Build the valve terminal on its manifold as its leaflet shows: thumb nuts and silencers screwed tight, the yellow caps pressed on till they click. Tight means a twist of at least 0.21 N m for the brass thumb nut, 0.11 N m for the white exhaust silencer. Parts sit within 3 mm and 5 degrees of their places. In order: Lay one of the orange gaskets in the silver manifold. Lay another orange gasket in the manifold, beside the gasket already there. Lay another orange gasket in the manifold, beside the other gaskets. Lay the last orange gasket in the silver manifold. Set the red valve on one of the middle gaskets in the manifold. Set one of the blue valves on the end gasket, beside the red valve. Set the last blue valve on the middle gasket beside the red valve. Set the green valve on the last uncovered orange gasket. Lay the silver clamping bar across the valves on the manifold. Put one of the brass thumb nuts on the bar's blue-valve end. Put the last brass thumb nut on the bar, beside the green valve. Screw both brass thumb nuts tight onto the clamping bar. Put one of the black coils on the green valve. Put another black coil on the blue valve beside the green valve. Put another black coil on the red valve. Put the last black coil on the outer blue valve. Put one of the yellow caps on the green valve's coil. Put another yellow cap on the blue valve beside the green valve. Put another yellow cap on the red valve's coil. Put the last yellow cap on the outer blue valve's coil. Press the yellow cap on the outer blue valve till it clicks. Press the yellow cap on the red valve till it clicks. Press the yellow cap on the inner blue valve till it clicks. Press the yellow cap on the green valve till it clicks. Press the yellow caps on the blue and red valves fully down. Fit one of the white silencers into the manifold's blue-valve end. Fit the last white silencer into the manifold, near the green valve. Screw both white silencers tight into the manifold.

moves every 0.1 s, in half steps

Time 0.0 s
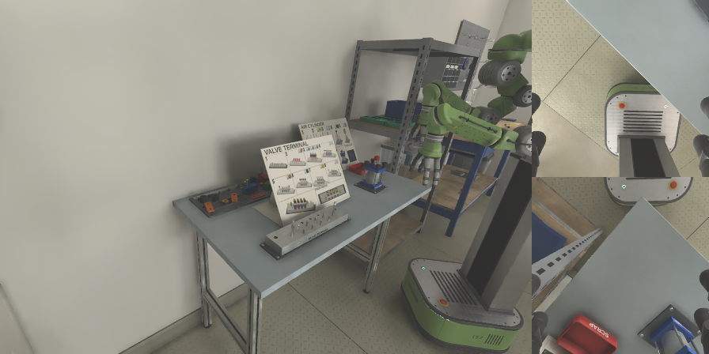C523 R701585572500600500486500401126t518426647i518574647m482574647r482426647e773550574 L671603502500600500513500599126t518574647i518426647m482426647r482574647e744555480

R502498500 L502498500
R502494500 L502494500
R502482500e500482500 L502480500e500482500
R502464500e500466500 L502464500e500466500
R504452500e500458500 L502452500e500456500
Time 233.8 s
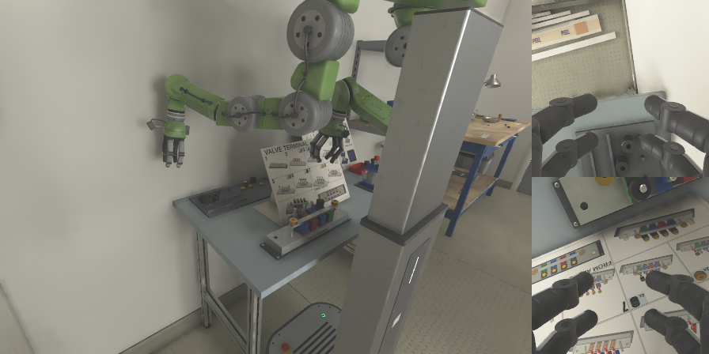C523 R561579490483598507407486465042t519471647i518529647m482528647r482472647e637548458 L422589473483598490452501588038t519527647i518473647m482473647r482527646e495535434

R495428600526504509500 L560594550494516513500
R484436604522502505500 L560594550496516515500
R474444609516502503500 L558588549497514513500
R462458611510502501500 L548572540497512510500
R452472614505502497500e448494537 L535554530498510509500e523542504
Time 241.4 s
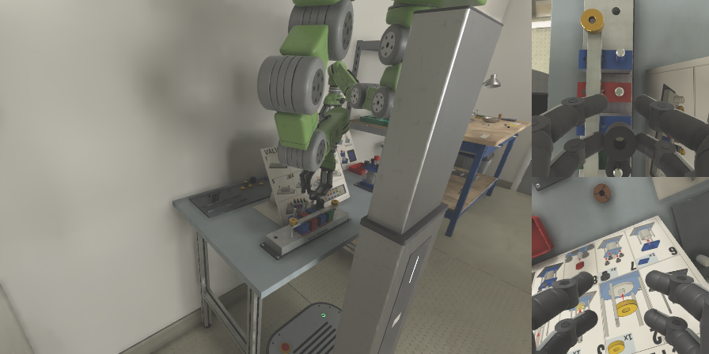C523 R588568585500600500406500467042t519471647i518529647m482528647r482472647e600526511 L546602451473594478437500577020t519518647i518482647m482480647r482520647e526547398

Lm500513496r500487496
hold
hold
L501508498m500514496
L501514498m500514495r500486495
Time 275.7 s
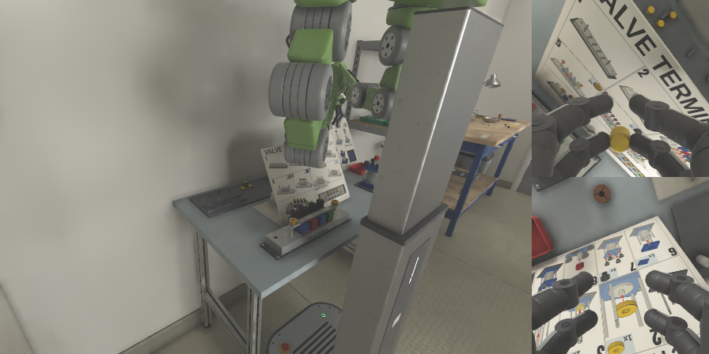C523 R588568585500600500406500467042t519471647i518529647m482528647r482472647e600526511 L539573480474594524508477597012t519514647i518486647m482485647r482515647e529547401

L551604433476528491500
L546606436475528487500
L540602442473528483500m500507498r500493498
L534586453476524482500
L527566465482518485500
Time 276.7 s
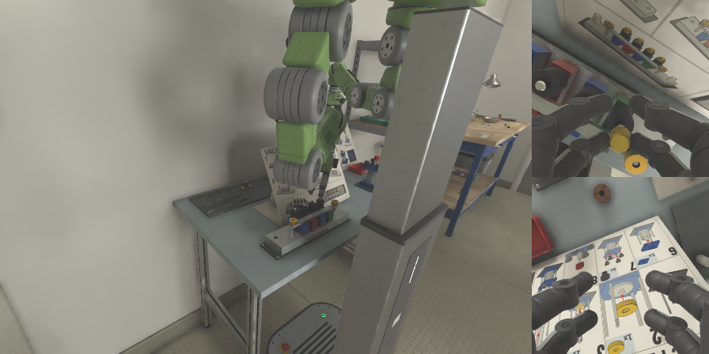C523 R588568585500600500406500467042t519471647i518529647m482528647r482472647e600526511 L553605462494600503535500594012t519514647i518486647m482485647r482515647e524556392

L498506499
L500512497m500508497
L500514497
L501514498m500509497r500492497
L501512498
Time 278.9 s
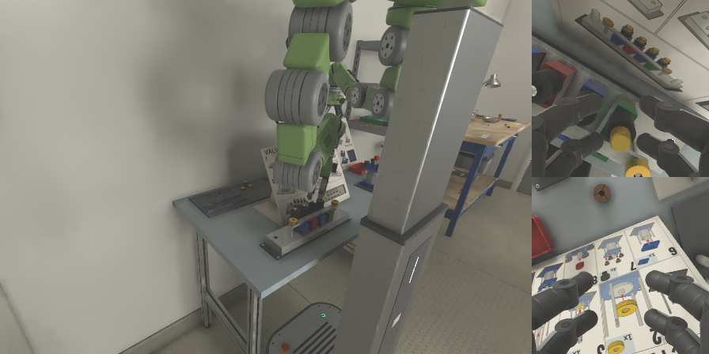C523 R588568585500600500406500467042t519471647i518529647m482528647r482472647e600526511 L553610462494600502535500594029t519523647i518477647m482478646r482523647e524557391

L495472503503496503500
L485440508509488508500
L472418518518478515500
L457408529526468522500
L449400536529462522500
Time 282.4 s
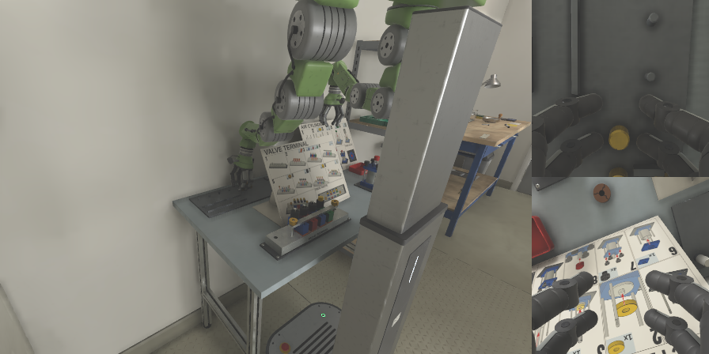C523 R588568585500600500406500467042t519471647i518529647m482528647r482472647e600526511 L478632519484598487436500577029t519523647i518477647m482478646r482523647e513547457

hold
L501502496
hold
Lm500499500
Lt500497500i500503500m500502500r500498500
Lt500494500i500505500m500504500r500495500
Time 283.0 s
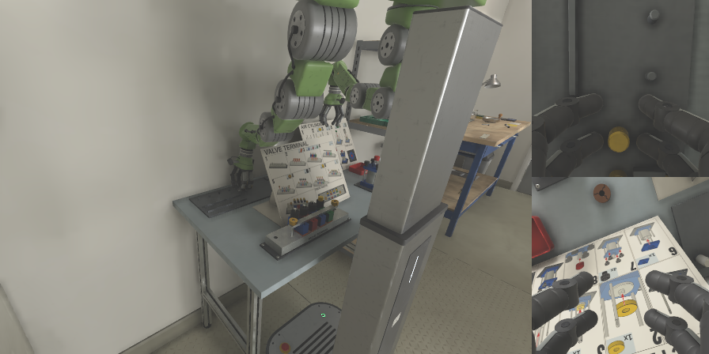C523 R588568585500600500406500467042t519471647i518529647m482528647r482472647e600526511 L478633519484598487436500577027t519521647i518478647m482478646r482522646e513547458

Li500505500
Lt500494500i500505500m500504500r500495500
Li500505500m500504500r500495500
Lm500504500
Lt500498500m500501500r500498500
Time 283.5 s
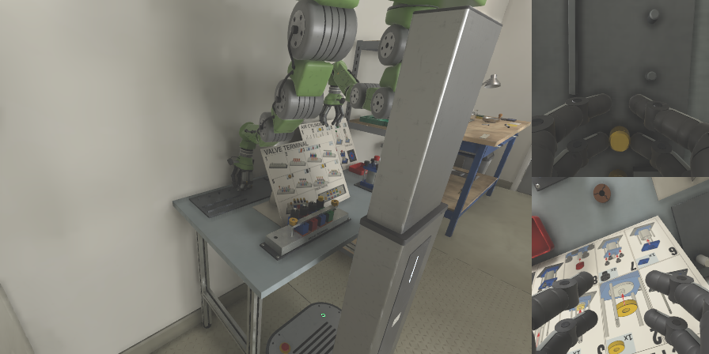C523 R588568585500600500406500467042t519471647i518529647m482528647r482472647e600526511 L478633519484598487436500577013t519514647i518485647m482483646r482516647e513547458

Lt500494498i500507498m500506498r500494498
Lt500501500i500501500m500503500r500498500
Lt500502500i500499500r500497500
L501492496m500503501
L502472494
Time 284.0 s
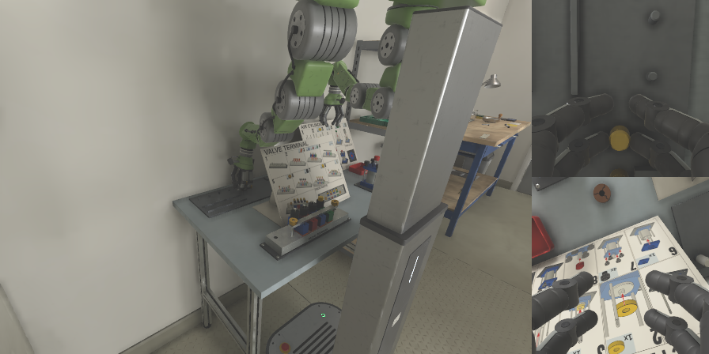C523 R588568585500600500406500467042t519471647i518529647m482528647r482472647e600526511 L478631519484598487436500577012t519514647i518486646m482484647r482516647e513548457

L505444491m500504500r500497500
L515412482
L526388475502500501500m500504499r500496499
L530378470509500508500m500504498
L533372467517500514500m500505498r500495498
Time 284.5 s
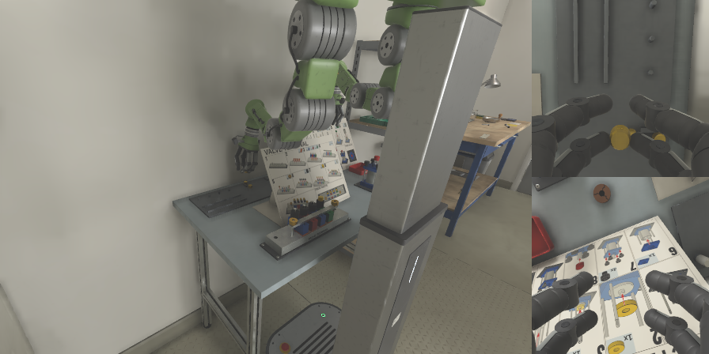C523 R588568585500600500406500467042t519471647i518529647m482528647r482472647e600526511 L484604513479598494436492577013t519515647i518486646m482485648r482516648e519550446

L535372464520500520500
L538374464522500521500
L541378461520500520500m500505498r500495498
L545382452517498517500
L557394441516498516500r500494498
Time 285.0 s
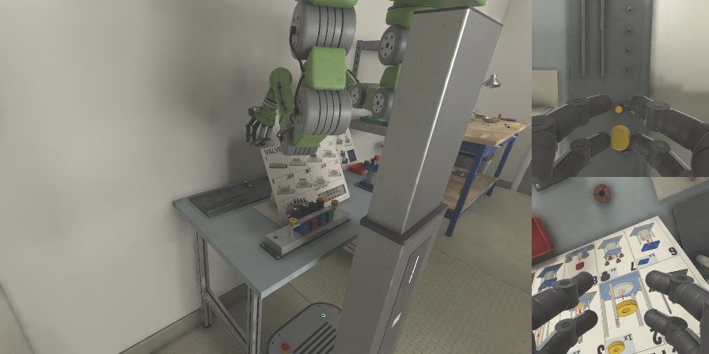C523 R588568585500600500406500467042t519471647i518529647m482528647r482472647e600526511 L493574504463592512440467573013t519515647i518486646m482485647r482516647e528548428

L570412428515500513500
L580444413511500509500m500506498r500494498
L587478406505500507500
L590514406503498505500m500506497
L586542410505498504500r500493497
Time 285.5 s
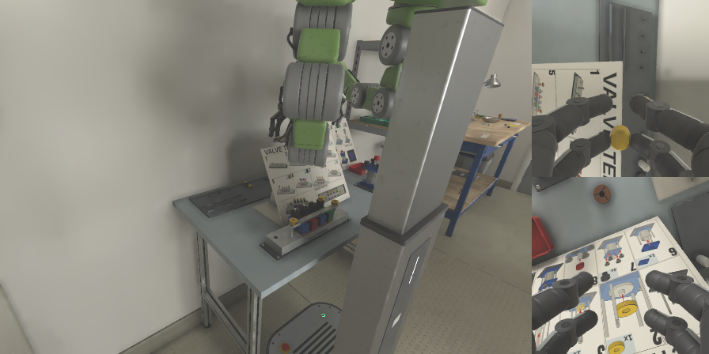C523 R588568585500600500406500467042t519471647i518529647m482528647r482472647e600526511 L518563480454586523444453568013t519515647i518486646m482485647r482516647e530546403

L578566416
L573584423497500497500m500506498
L566594430482500485500m500507498
L560600438466500472500
L557604441460500467500r500493498
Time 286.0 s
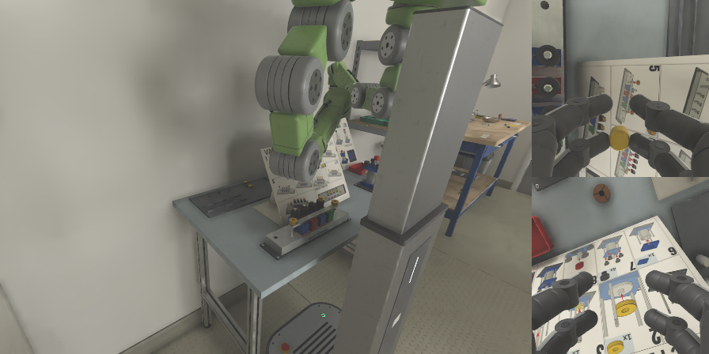C523 R587568585500600500406500467042t519471647i518529647m482528647r482472647e600526512 L536588460465593509440470574013t519515647i518486646m482484647r482515646e522550390

L553600446460500467500m500508498e508514496
L544584454466500472500e508508499
L534564463475498477500e506510500
L520536480486498486500m500508497
L506510492
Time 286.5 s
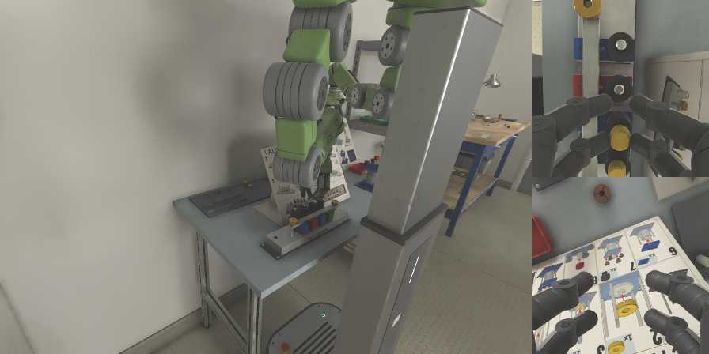C523 R588568585500600500406500467042t519471647i518529647m482528647r482472647e600526511 L546605451484598487436499577013t519515647i518486646m482485647r482515647e523554390

hold
Lm500508497r500492497
L501500498
L503506500r500491497
L504514498
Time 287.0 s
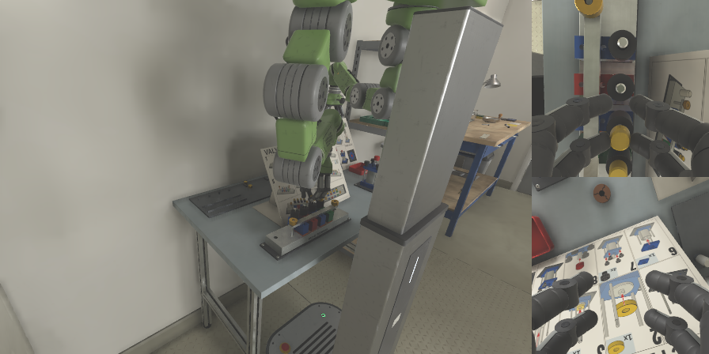C523 R588568585500600500406500467042t519471647i518529647m482528647r482472647e600526511 L546606451484598487436500577013t519515647i518486646m482485647r482515647e523554390

L501516498m500509497
L501514498
L500512497
L500510497
Lr500490497
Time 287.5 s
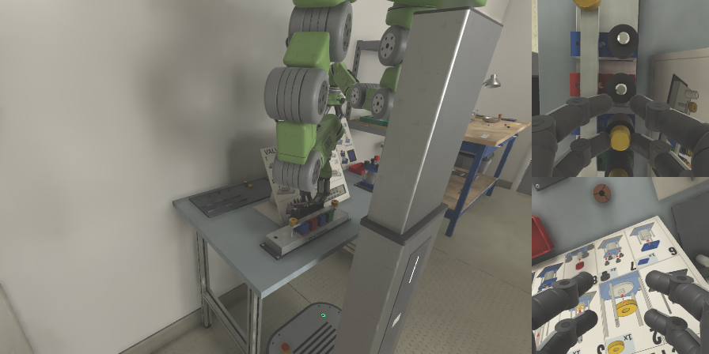C523 R588568585500600500406500467042t519471647i518529647m482528647r482472647e600526511 L546609451484598487436500577013t519515647i518486646m482485647r482515647e523556390

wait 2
Lt500503500i500497500m500506497r500493497
Lt500508500i500491500m500499497r500500497
Lt500508500i500492500m500497498r500501497
L500498497m500496498r500503498
Lm500496500r500503499
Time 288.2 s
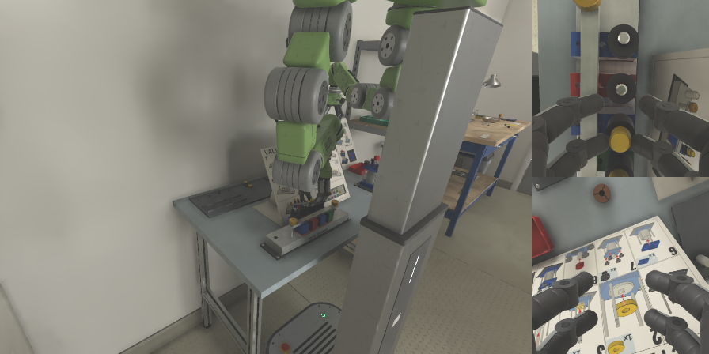C523 R588568585500600500406500467042t519471647i518529647m482528647r482472647e600526511 L546609451484598487436500577028t519522647i518478646m482483645r482517644e523556390

Lm500495501r500504501
Lm500496502r500505502
Lm500497502
L500496500
L496472505503498503500
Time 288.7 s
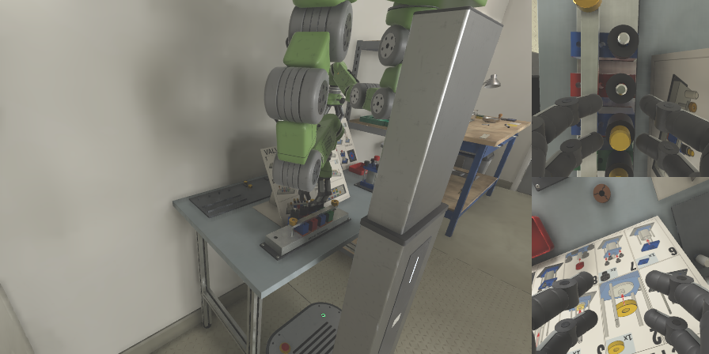C523 R588568585500600500406500467042t519471647i518529647m482528647r482472647e600526512 L546609451484598487436500577030t519523647i518477646m482477646r482522646e523556390

L490444512509494505500
L477424528521484512500
L465410541533474520500
L460404550539470522500
L458402556542470522500
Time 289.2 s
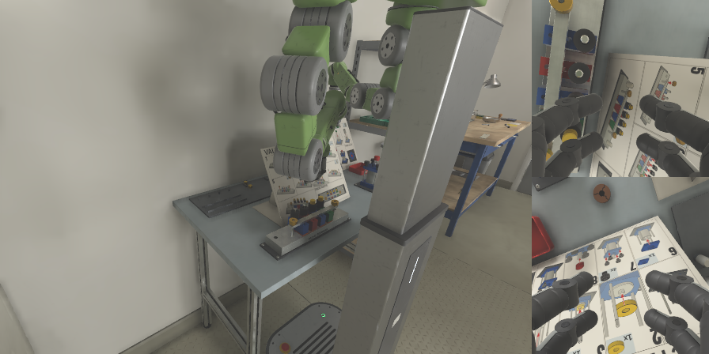C523 R588568585500600500406500467042t519471647i518529647m482528647r482472647e600526512 L539588461473596505425475562030t519523647i518477646m482477647r482522646e524549391

L454406561541470519500
L450408565539470512500
L445418572527470502500
Re500502500 L439430579516470490500e536478566
L432448587512472486500
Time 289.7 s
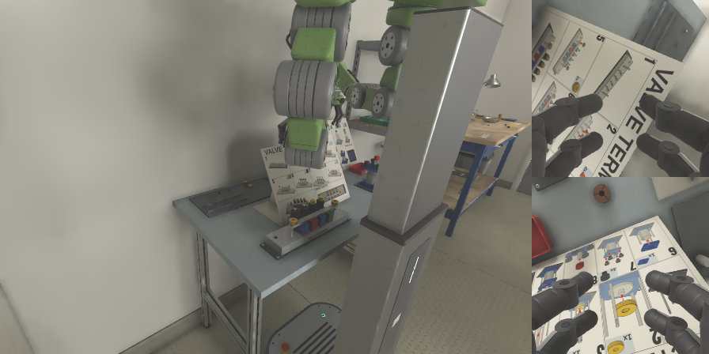C523 R588568585500600500406500467042t519471647i518529647m482528647r482472647e600526512 L524564481463590522414458528030t519523647i518477646m482477647r482522646e530545402

L427468593513472485500
Re500502500 L427500593513470485500e499502588
L428530589511468483500
L437562578508466481500
L448584566502468478500
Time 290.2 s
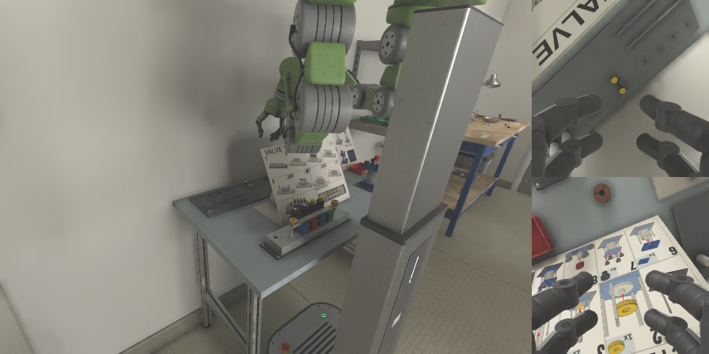C523 R588568585500600500406500467042t519471647i518529647m482528647r482472647e600526511 L505568506472594519404472497030t519523647i518477646m482477647r482522646e529547427

L459600555495468475500
L467610545489468473500
L471616538485468472500
L473618535483468473500
L476616532484470476500
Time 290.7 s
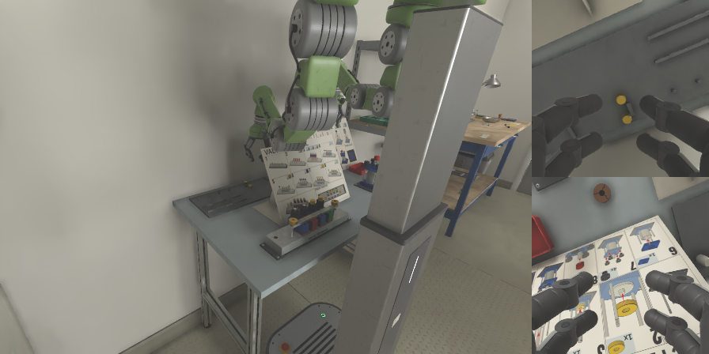C523 R588568585500600500406500467042t519471647i518529647m482528647r482472647e600526511 L496598519493600500405494469030t519523647i518477646m482477647r482522646e520551445

L478610529485470480500
L484592523493474489500
L490568515503482497500
L496538505506490500500
hold
